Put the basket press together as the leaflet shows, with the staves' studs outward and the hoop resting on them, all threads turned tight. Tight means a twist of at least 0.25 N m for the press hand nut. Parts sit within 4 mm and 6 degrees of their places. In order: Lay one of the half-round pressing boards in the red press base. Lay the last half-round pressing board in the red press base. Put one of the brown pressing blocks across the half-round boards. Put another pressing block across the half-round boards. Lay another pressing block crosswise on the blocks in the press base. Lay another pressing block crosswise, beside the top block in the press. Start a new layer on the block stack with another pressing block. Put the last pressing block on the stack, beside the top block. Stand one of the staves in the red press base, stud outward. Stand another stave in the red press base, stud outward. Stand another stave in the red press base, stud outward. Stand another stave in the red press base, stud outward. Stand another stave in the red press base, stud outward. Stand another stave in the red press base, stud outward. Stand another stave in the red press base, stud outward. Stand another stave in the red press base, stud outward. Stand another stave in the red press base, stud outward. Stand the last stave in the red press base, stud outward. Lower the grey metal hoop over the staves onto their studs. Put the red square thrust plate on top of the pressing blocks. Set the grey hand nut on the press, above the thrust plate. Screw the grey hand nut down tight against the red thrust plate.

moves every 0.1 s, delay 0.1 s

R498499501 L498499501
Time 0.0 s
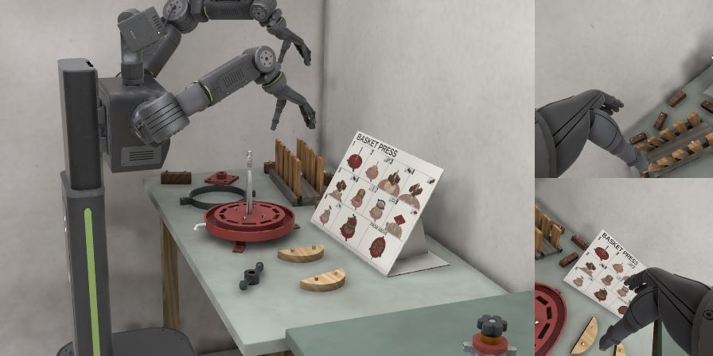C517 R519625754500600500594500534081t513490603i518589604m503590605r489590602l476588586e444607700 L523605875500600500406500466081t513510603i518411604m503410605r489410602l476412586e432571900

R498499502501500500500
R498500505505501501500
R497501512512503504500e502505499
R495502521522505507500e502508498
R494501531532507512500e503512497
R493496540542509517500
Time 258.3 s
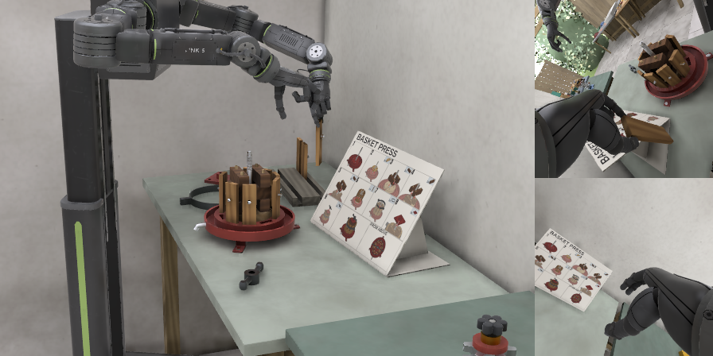C517 R521598685522596517592474530059t512504605i520575605m506575606r491534555l482533550e419557647 L541639820520598494528500596021t513484605i513438606m506462553r491465547l482465543e480575883

L483496434499518500500e526506466
L479498435499518500500e525507464
L477499436500518500500e523507463
L474502437500517499500e521509461
L470504439500517500500e519509460
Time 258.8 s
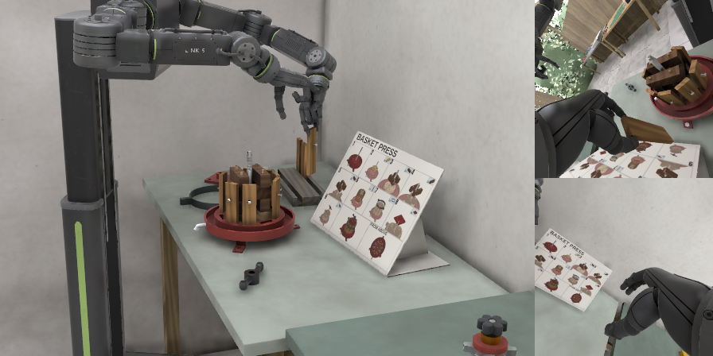C517 R521599684521596517592474530059t512504605i520575605m506575606r491534555l482533550e419557647 L534638792518598489551500586021t513484605i513438606m506462553r491465547l482465543e491577870

L466508442499516500500e516510461
L462512445499516500500e513511461
L458518451499515500500
L454524458500514500500
L453532472500513500500
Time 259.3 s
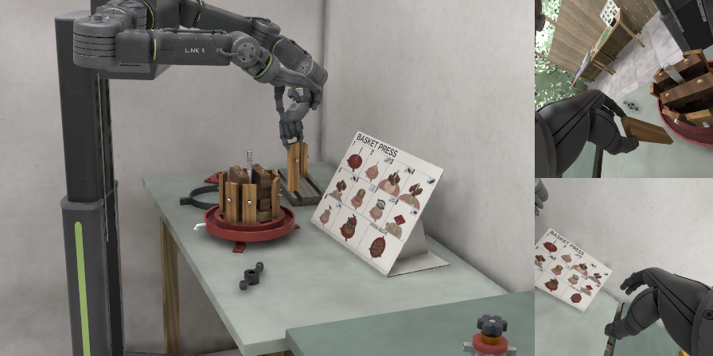C517 R521598684522596517592474530059t512504605i520575605m506575606r491534555l482533550e419557647 L521642770515598486568500573021t513484605i513438606m506462553r491465547l482465543e497581854

L454538485500512500500
L463537498499509500500
L474532506499507500500e493515500
L485521508
L493512506
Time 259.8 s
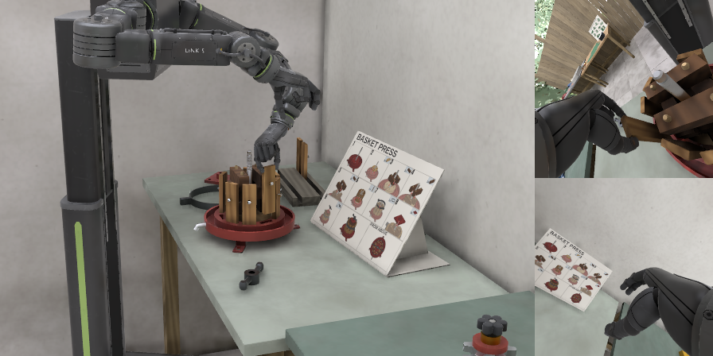C517 R521598684522596517592474530059t512504605i520575605m506575606r491534555l482533550e419557647 L504657763513598483579500561021t513484605i513438606m506462553r491465547l482465543e496589848

L498507503
L499506501
Lt502488498i501513497r500499499
hold
hold
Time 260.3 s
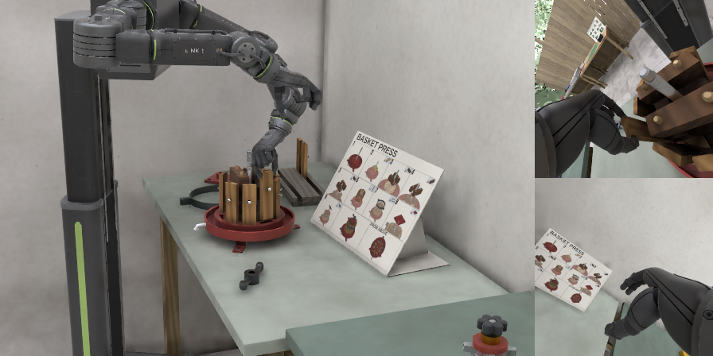C517 R521599684522596517592474530059t512504605i520575605m506575606r491534555l482533550e419557647 L503661764512598483580500560021t513484605i512439606m506462553r491464547l482465543e495591848

hold
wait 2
L499499502
L499499503
hold
Lt500487497
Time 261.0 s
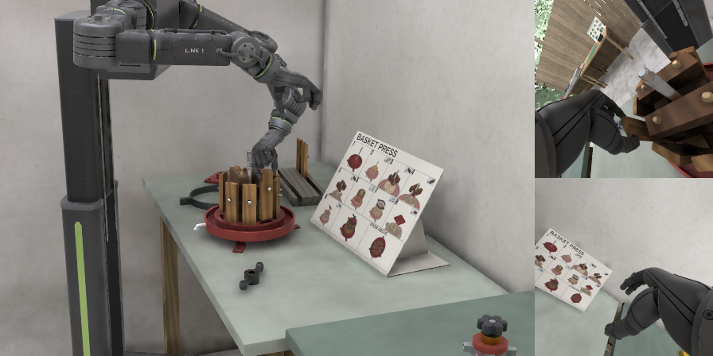C517 R521599684522596517592474530059t512504605i520575605m506575606r491534555l482533550e419557647 L503661764512598483580500560021t514484605i512439605m506462553r491464547l482465543e495591848

hold
hold
L499501501500501500500
L499503501500502500500
L499504502501503500500
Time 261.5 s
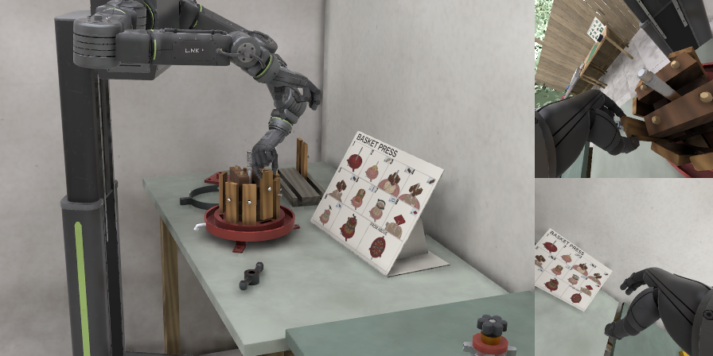C517 R521598684522596517592474530059t512504605i520575605m506575606r491534555l482533550e419557647 L503661764512598483580500560021t514484604i512439605m506462553r491464547l482465543e495591849

L499505503501504499500
L499506503t499488498
L499506502
L499506501500501500500
L499505501
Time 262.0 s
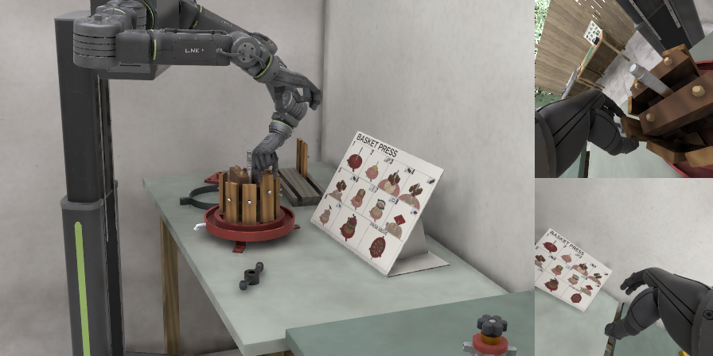C517 R521599684522596517592474530059t512504605i520575605m506575606r491534555l482533550e419557647 L503663765512598484582499557022t512484604i512439605m506462553r491464547l482465543e495592847

L499506501
L499499501
hold
hold
hold
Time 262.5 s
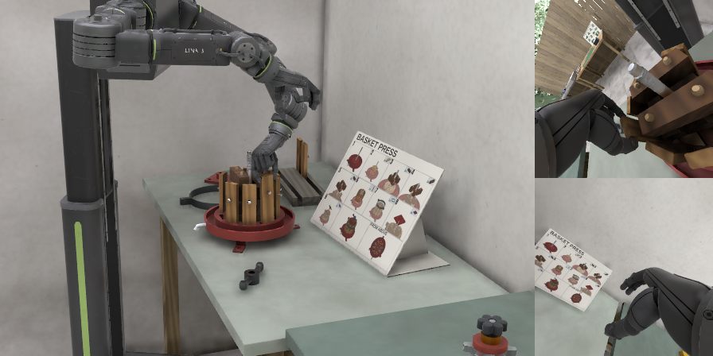C517 R521599684522596517592474530059t512504605i520575605m506575606r491534555l482533550e420557647 L503664765512598484582499557022t512485604i512439605m506462553r491464547l482465543e494593847

hold
Lt502487498
L499498501
L499496501
L500494501
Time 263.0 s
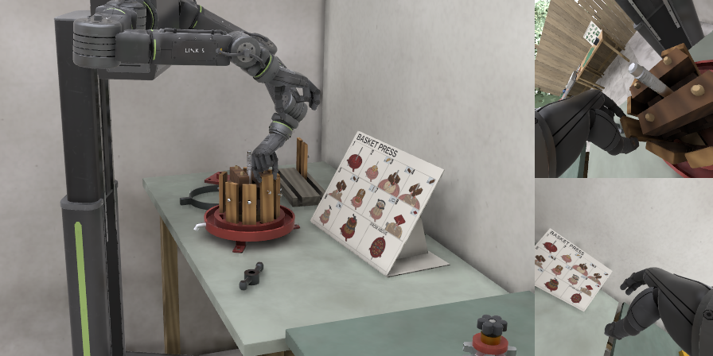C517 R521598684522596517592474530059t512504605i520575605m506575606r491534555l482533550e419557647 L503664765512598484582499557022t513485604i512439605m506462553r491464547l482465543e494593847

L499493502
L499493502
hold
hold
L499499501
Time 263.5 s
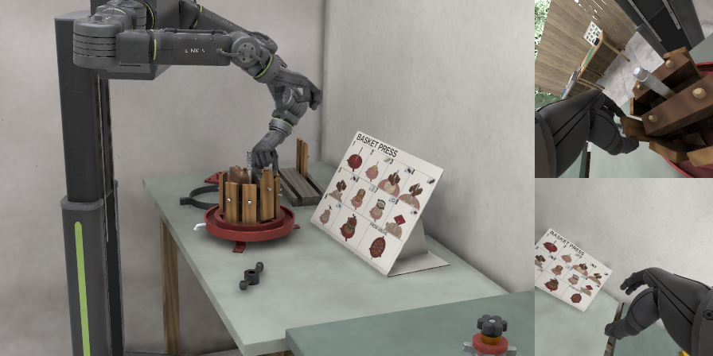C517 R521598684522596517592474530059t512504605i520575605m506575606r491534555l482533550e419557647 L503661765512598484582499557022t513485605i512439605m506462553r491464547l482465543e495592848

hold
hold
L499500501
L499501501500498501500
L499503500500497501500
L499504500499496502500
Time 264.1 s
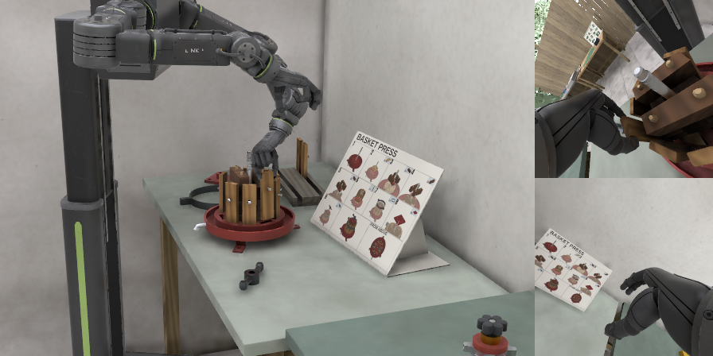C517 R521599684522596517592474530059t512504605i520575605m506575606r491534555l482533550e419557647 L503662765512598484582500557022t513485605i512439605m506462553r491464547l482465543e495592848

L499504500499496501500
L499504501
L499505501
L498506501
L498506501
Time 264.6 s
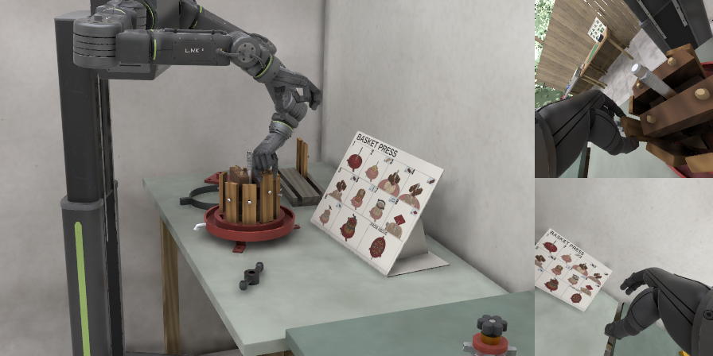C517 R521598684522596517592474530059t512504605i520575605m506575606r491534555l482533550e419557647 L503664765511598484579501561022t513485605i512439605m506462553r491464547l482465543e494593848

L499506501
L499506501
L499505501
L499505501
L499505501
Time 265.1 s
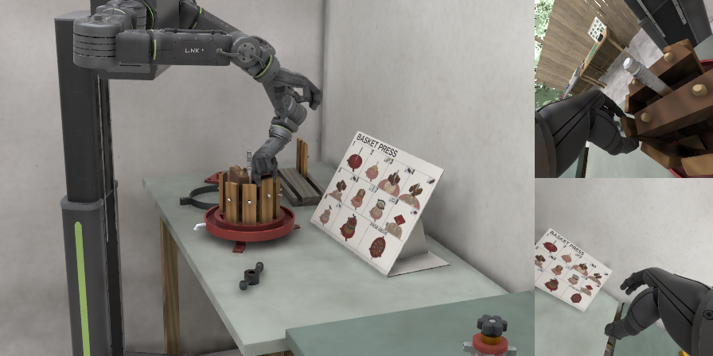C517 R521598684522596517592474530059t512504605i520575605m506575606r491534555l482533550e419557647 L503666765511598484579501561022t513485605i512439605m506462553r491464547l482465543e493595847

L499506501t500487497
L499506501
L499505501
L499503501
hold
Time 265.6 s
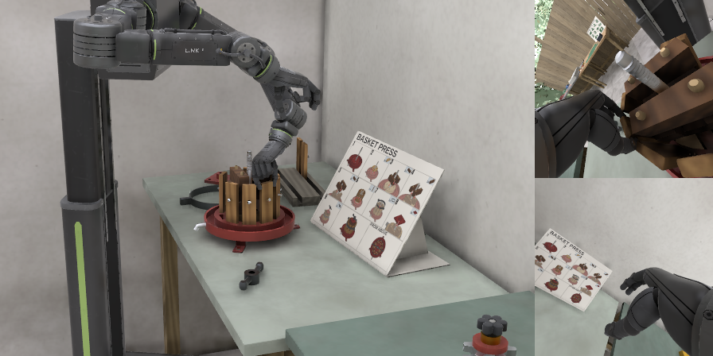C517 R521598684522596517592474530059t512504605i520575605m506575606r491534555l482533550e419557647 L503669764511598484579501561022t512485604i512439605m506462553r491464547l482465543e492596846

hold
Lt501489498i502510498
Lt500495499i501504499
Lt500501500i500499500
Lt500501500
Lt500502500i499499500
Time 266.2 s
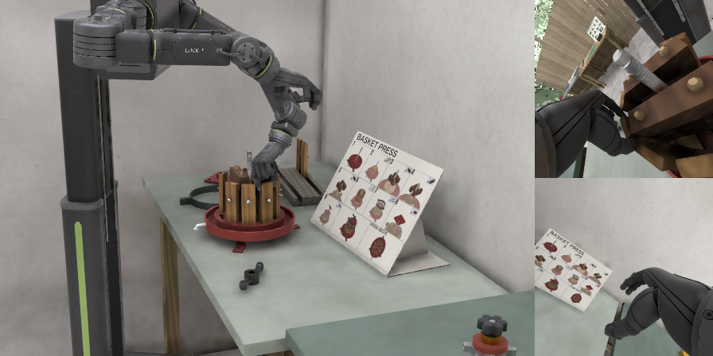C517 R521598684522596517592474530059t512504605i520575605m506575606r491534555l482533550e419557647 L503669764511598484579501561023t512485604i512438605m506462553r491464547l482465543e492596846

Lt500502500i500498500
Lt500503500i500497500
hold
hold
L499495501
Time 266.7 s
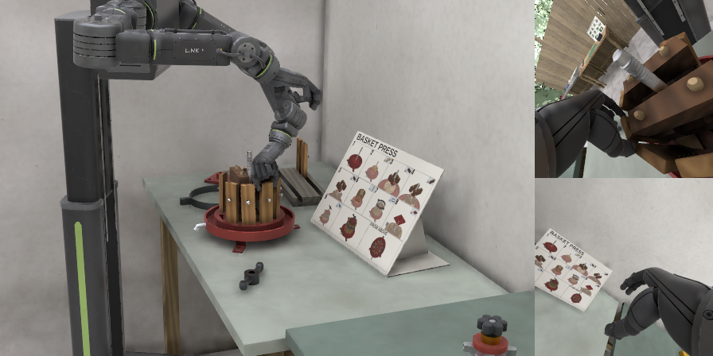C517 R521598684522596517592474530059t512504605i520575605m506575606r491534555l482533550e419557647 L503669764511598484579501561027t512488604i512435605m506462553r491464547l482465543e492596846

L499489501
L499479501500498500500
L499470502500495501500e507483510
L499460503501490501500t500499500i500499500m500501503r500501503l500500502
L500454504501484501500m500500505l500501503
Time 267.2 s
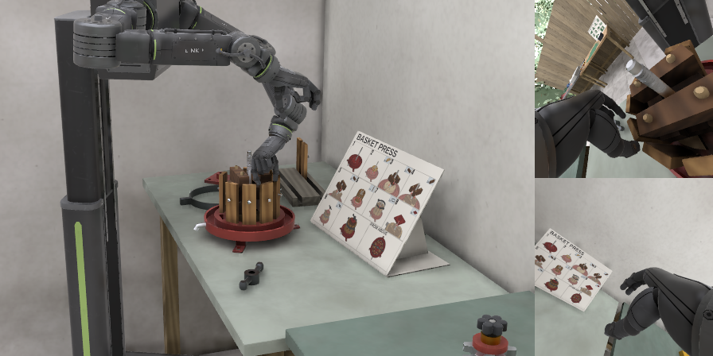C517 R521599684522596517592474530059t512504605i520575605m506575606r491534555l482533550e419557647 L503664764511598484578501562029t512489604i512434605m506462553r491464547l482465543e493594848

L500451506501480502500t501499500m500500505r500502506l500502505
L501451508501478502500m500500505r500500503
L502453511501478502500m500501504r500500503l500500503
L502456513501477502500l501500501e500472524
L502459515501477502500m500501502r500500502l501500501
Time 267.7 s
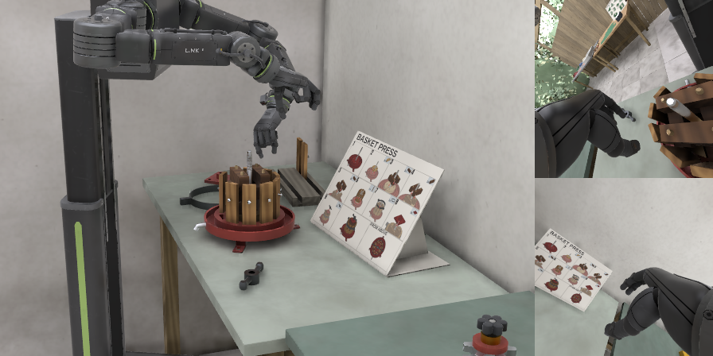C517 R521598684522596517592474530059t512504605i520575605m506575606r491534555l482533550e419557647 L504645767513599489559501581028t513488604i512434605m506463560r491465552l481467548e495583858

L503461517501477503500l501500501
L503464520501477503500l500500501
L504466521501477503500r500501501l500500501
L504469523500477502500
L505471524500477502500
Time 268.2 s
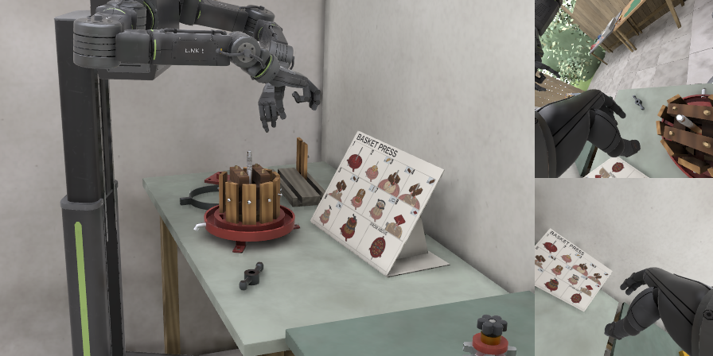C517 R521599684522596517592474530059t512504605i520575605m506575606r491534555l482533550e419557647 L505629774513599495530501596027t513488604i512434605m506464562r491466555l482467550e493572869

L505474526500477502500
L506476527500477502500
L506478528500478503500
L506480528500478503500
L506482529500477503500
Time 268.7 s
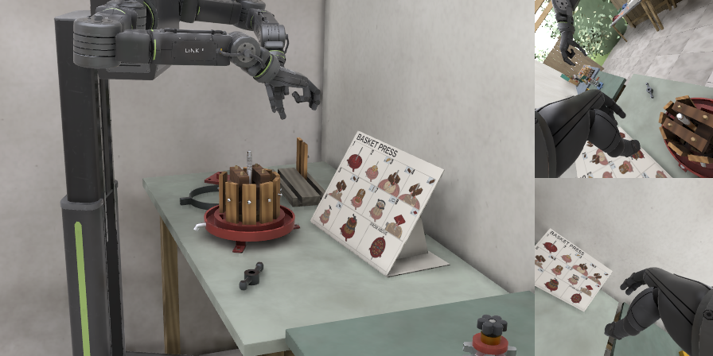C517 R521598684522596517592474530059t512504605i520575605m506575606r491534555l482533550e419557647 L508619783511599499500501600027t513488604i512434605m506464562r492466555l482467550e486567880

L507483530500477502500
L507485530500477502500
L507486530500477502500e480488519
L507488530500477502500
L506489530499477502500
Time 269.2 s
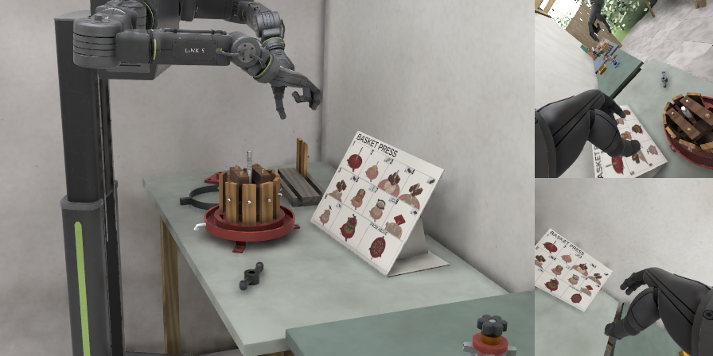C517 R521598684522596517592474530059t512504605i520575605m506575606r491534555l482533550e419557647 L511611797507600502465501594027t513488604i512434605m506464562r492466555l482467550e477563889

L506491531499477502500
L506492531499477502500
L507493531499478502500
L507493531499478501500
L507494531499477501500
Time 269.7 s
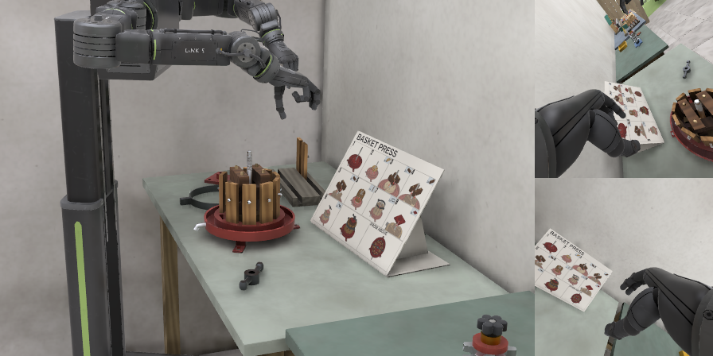C517 R521598684522596517592474530059t512504605i520575605m506575606r491534555l482533550e419557647 L514608809504600502436501577027t513488604i512434605m506464562r492466555l482467550e468560895

L507495531499477501500
L507497531499477502500
L507497531499477501500
L506498531499477501500
L506499530498478501500
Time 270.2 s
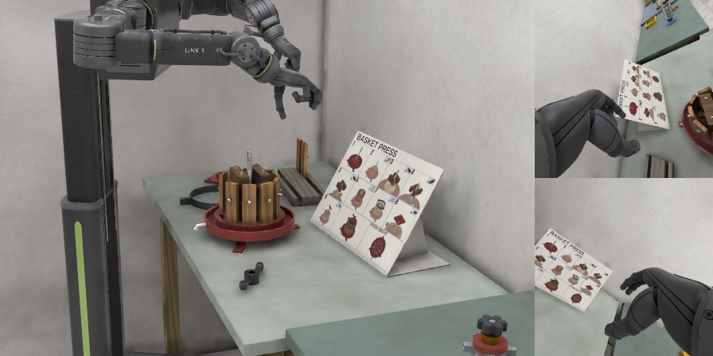C517 R521598684522596517592474530059t512504605i520575605m506575606r491534555l482533550e420557647 L517606822501600501415500552027t513488604i512434605m506464562r492466555l482467550e459559900

L504500523499483501500
hold
L500499505500496500500
L500499501
hold
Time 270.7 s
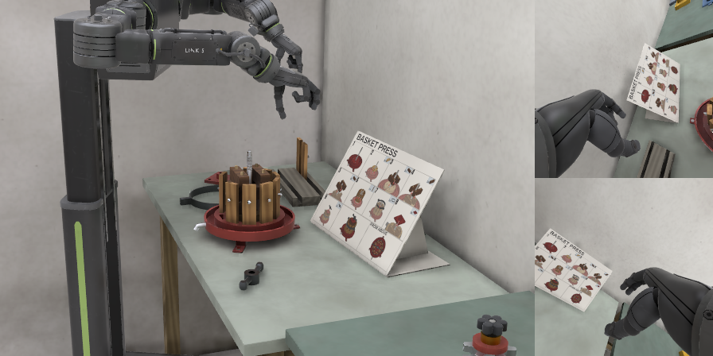C517 R521598685522596517592474530059t512504605i520575605m506575606r491534555l482533550e420557647 L519606830500600499406500533027t513488604i512434605m506464562r492466555l482467550e455559901

hold
hold
hold
L498500500
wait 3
L501500510499493500500
L504501520499485500500
L506502528498479500500
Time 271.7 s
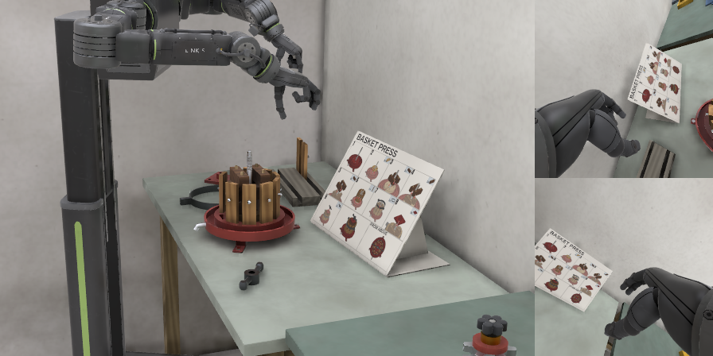C517 R521598684522596517592474530059t512504605i520575605m506575606r491534555l482533550e420557647 L519606830500600499405500531027t513488604i512434605m506464562r492466555l482467550e455559901

L506502530498477500500
L506503531498477500500
L506504531498477500500
L506505531498477500500
L506506530498477500500
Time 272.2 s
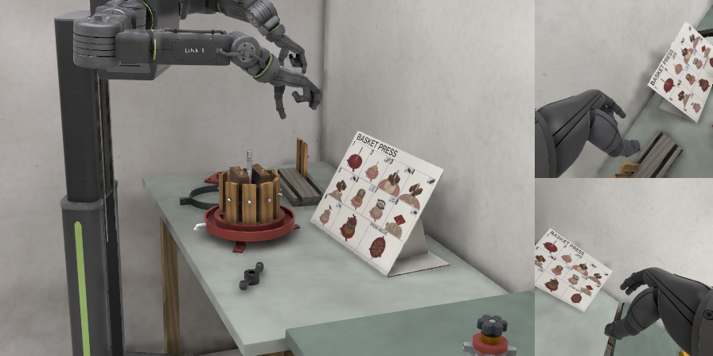C517 R521598685522596517592474530059t512504605i520575605m506575606r491534555l482533550e420557647 L522607843500600495400500498027t513488604i512434605m506464562r492466555l482467550e450558903

L506507531498477500500
L506508530499477500500
L506509530499477500500
L506510530499477499500
L506511530498477499500
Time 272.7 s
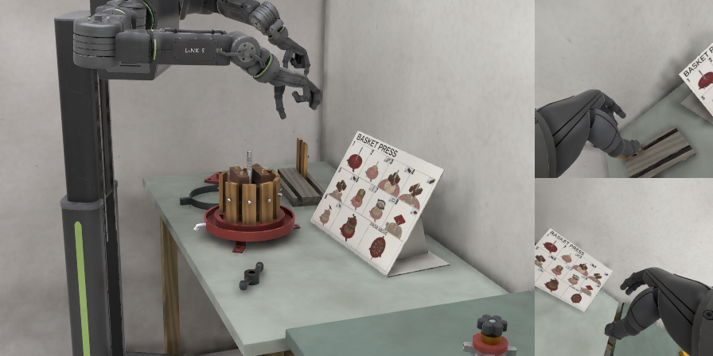C517 R521598685522596517592474530059t512504605i520575605m506575606r491534555l482533550e420557647 L525611856502600493406500465027t513488604i512434605m506464562r492466555l482467550e447558904

L506512530498477499500
L506513529499477499500
L506515529499477498500
L505517528499477498500
L505518528499477498500
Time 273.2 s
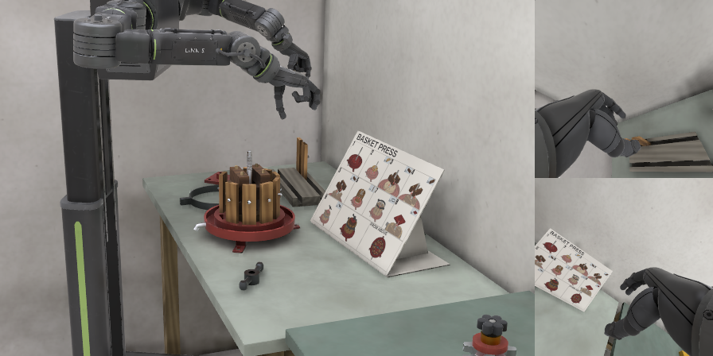C517 R521598685522596517592474530059t512504605i520575605m506575606r491534555l482533550e420557647 L528616868506599492423500437027t513488604i512434605m506464562r492466555l482467550e448559903

L505520527499478498500
L505521527499477498500
L505523526499477498500
L504525525499477498500e515505495
L504528524499477498500
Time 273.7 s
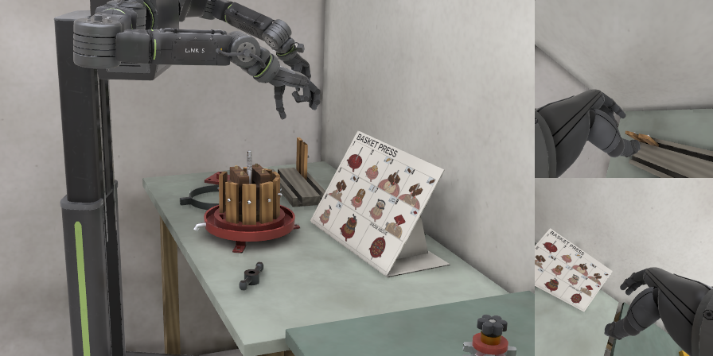C517 R521598685522596517592474530059t512504605i520575605m506575606r491534555l482533550e420557647 L531625879511599493447500415027t513488604i512434605m506464562r492466555l482467550e451561903

L504530522500477498500
L503532520500477498500
L503534518500477498500
L502537517500477498500
L502540515500477498500
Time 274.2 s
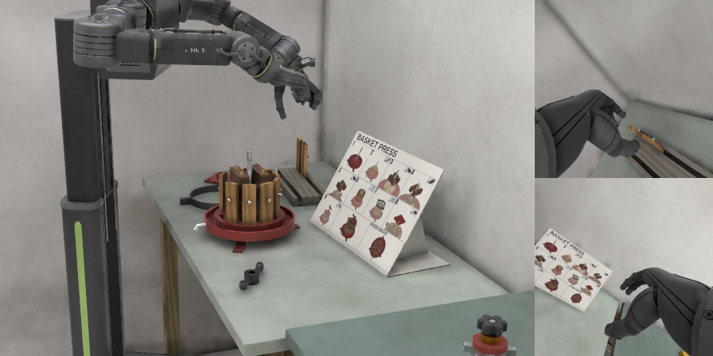C517 R521598685522596517592474530059t512504605i520575605m506575606r491534555l482533550e420557647 L533638888516599496478500403027t513488604i512434605m506464562r492466555l482467550e458565900

L502542513500477498500
L501543510500478498500
L500543508500480498500e522521482
L499541505500481498500e521521481
L499536503501484498500e519520481
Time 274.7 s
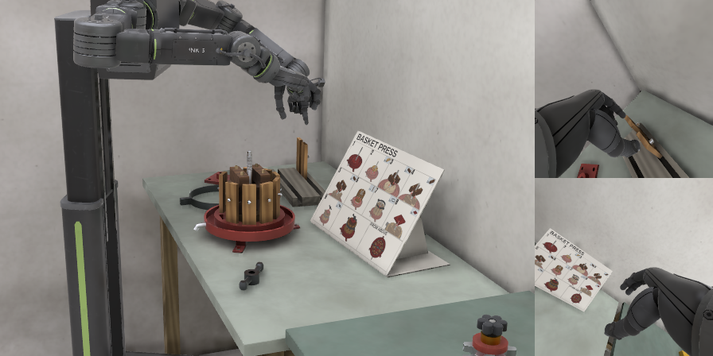C517 R521598685522596517592474530059t512504605i520575605m506575606r491534555l482533550e420557647 L534656893518598501509500400027t513488604i512434605m506464562r492466555l482467550e467573894

L499531502501487498500e515519483
L499524501501492499500e512515486
L499517501500495499500
L499509500
L499504500
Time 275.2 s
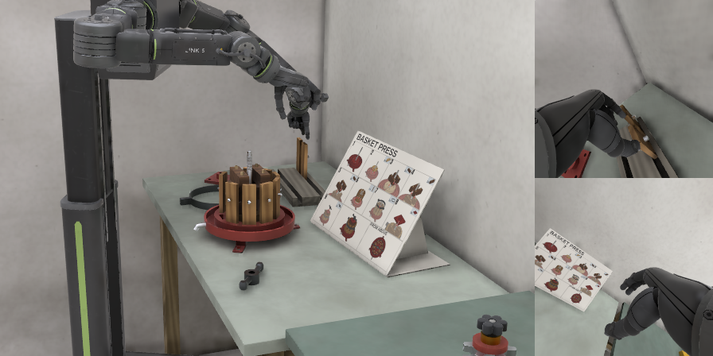C517 R521598685522596517592474530059t512504605i520575605m506575606r491534555l482533550e419557647 L534667894520598505524500403027t513488604i512434605m506464562r492466555l482467550e473580888

hold
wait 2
L499503500t500502500i501498500
L498506500
L497510501500501500500i500498500
L497512501
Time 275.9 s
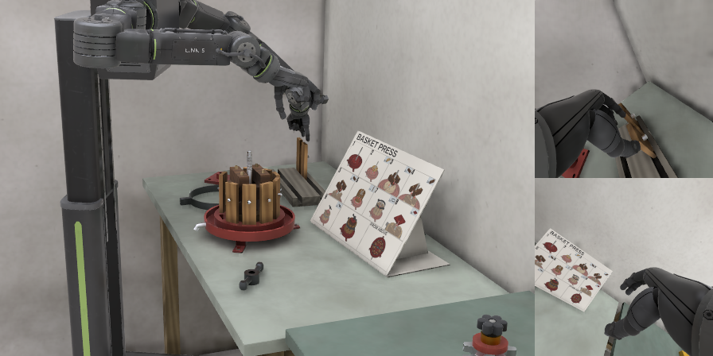C517 R521598685522596517592474530059t512504605i520575605m506575606r491534555l482533550e419557647 L534669893520598505524500403029t513490604i513432605m506464562r492466555l482467550e473581887

L498514501
L499515500
L499513500
L499509500
L499505500
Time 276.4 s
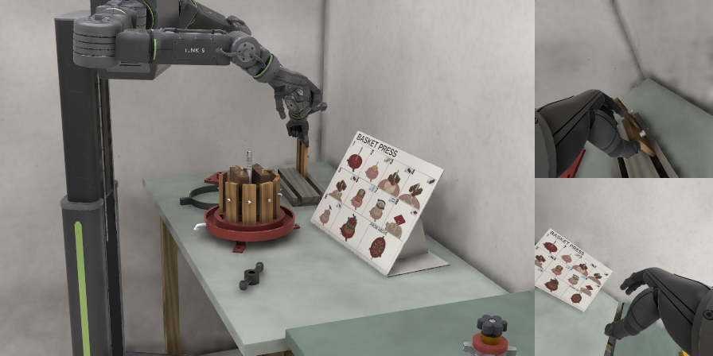C517 R521598685522596517592474530059t512504605i520575605m506575606r491534555l482533550e419557647 L533675894520598505523500403030t512490604i512431605m506464562r492466555l482467550e474585885

hold
hold
hold
Lt500496500i500503500
Lt500494500i500505500
Li500505500
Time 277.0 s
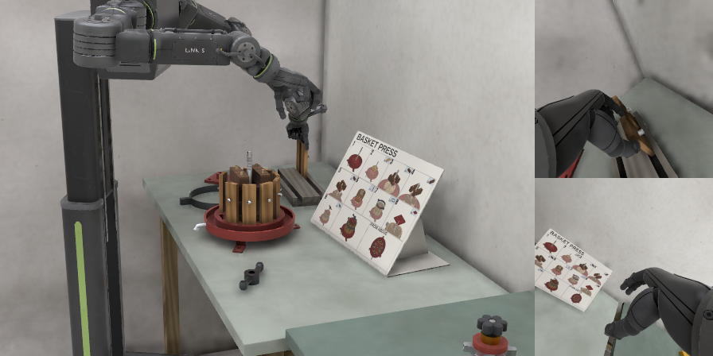C517 R521598685522596517592474530059t512504605i520575605m506575606r491534555l482533550e419557647 L533676894520598505523500403027t513488604i512433605m506464562r492466555l482467550e474586884

Lt500496500i500505500
Lt500496500i500505500
Lt500499500i500502500
Lt500494499i501506499m500500499r500500499l500500499
Lt501490498i502510498m500500497r500500497l501500498
L499498500t501488498i502511498
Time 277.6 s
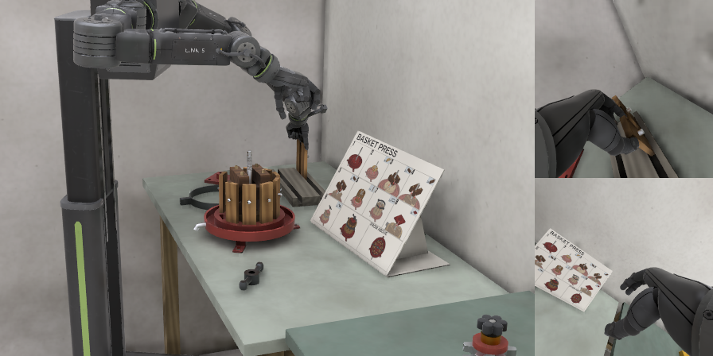C517 R521598685522596517592474530059t512504605i520575605m506575606r491534555l482533550e419557647 L533676894520598505523500403021t512485604i513438605m506464562r492466555l482467550e474586884

L499493500t501487498i501512498m500500497r500500498l501500498
L499485500m500500497r500500498l501500498
L499473500500501500500t501488498r500500498
L499463500500503500500m500500497r500500498l500500498
L499455500500509500500
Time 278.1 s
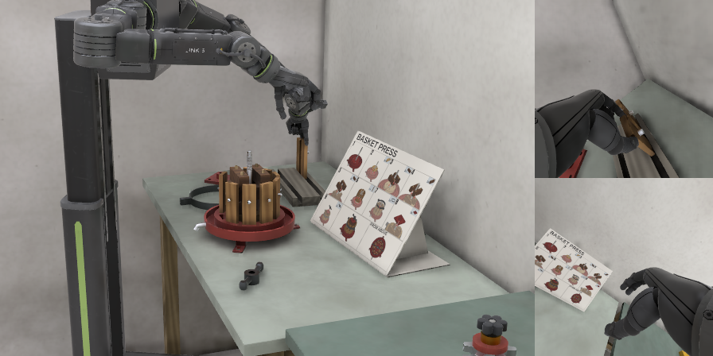C517 R521598685521596517592474530059t512504605i520575605m506575606r491534555l482533550e419557647 L533671894520598505523500403020t513484604i512438605m506464557r492466551l483467546e473583886

L498453499500516500500m500500497r500500498l500500498
L498454496500521500500
L498456494500524500500
L498460492500525500500m500499499r500499499l500499499
L498463491500525500500
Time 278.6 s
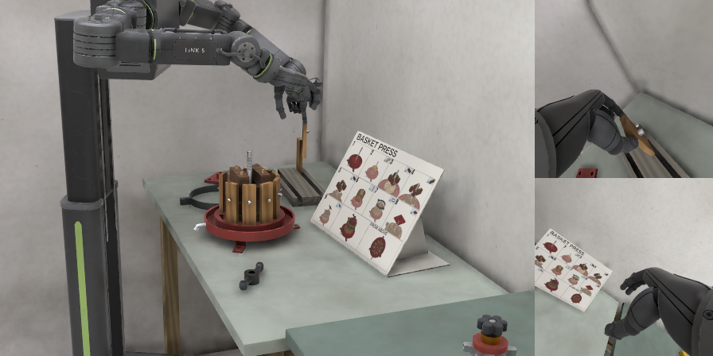C517 R521598685522596517592474530059t512504605i520575605m506575606r491534555l482533550e419557647 L533652892521598500498500400020t513484604i512438605m506464554r492466549l482467544e465573895

L497466489500525500500
L497467487500525500500
L496470485500525500500r500499499l500499499
L496471484500525500500
L496473483500524500500
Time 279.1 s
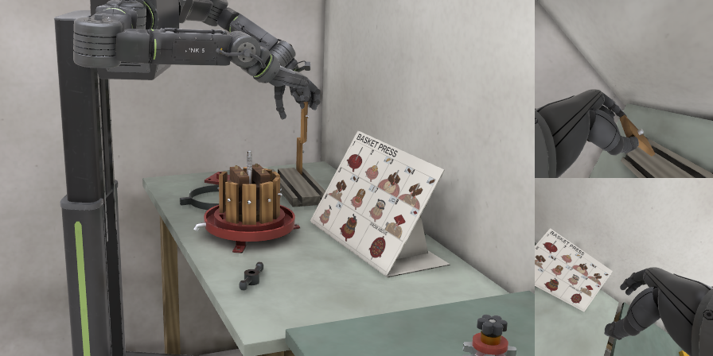C517 R521598685521596517592474530059t512504605i520575605m506575606r491534555l482533550e420557647 L532640887519598494467500406021t513484604i512438605m506463553r492465548l482466543e455566901

L495475482499525500500
L495477481499525500500
L494478480499525500500
L494480479500525500500
L493482478500525500500
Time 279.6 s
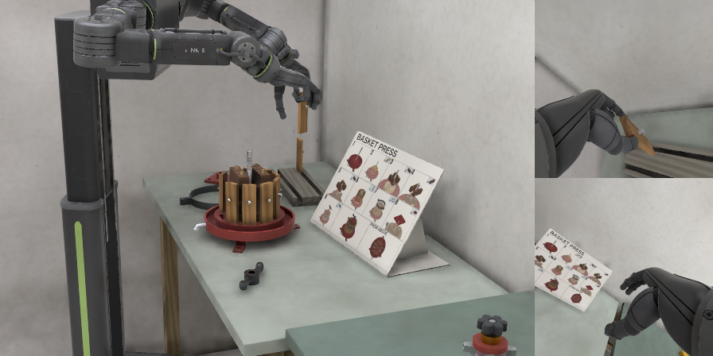C517 R521598685521596517592474530059t512504605i520575605m506575606r491534555l482533550e420557647 L531630880515598487436500423021t513484604i512438605m506463553r492465547l482465543e447561904

L493483478500525500500
L492484478499525500500
L492485477499525500500
L492486477499525500500
L491487476499524500500
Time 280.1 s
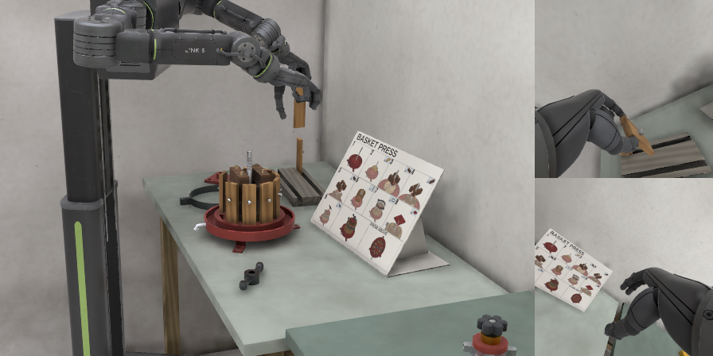C517 R521598685521596517592474530059t512504605i520575605m506575606r491534555l482533550e420557647 L528623869509598482411500454021t513484604i512438605m506463553r492465547l482465543e441558905

L491488476499524500500
L490489476500525500500
L490490476500525500500
L490491475500525500500
L490492475499525500500
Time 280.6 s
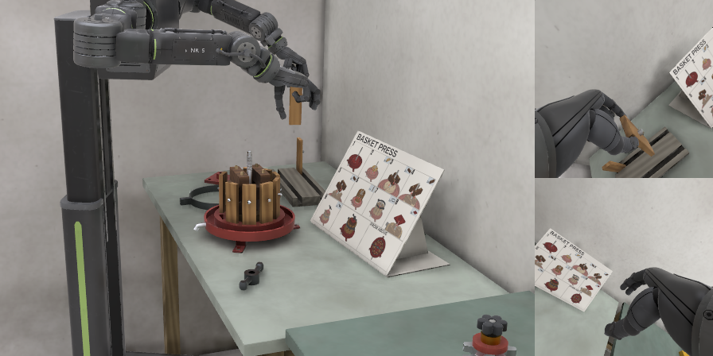C517 R521598685522596517592474530059t512504605i520575605m506575606r491534555l482533550e420557647 L524618859502598480401499488021t513484604i512438605m506463553r492465547l482465543e439556905

L489492475499525500500
L489493476499524500500
L491495482500517500500
hold
hold
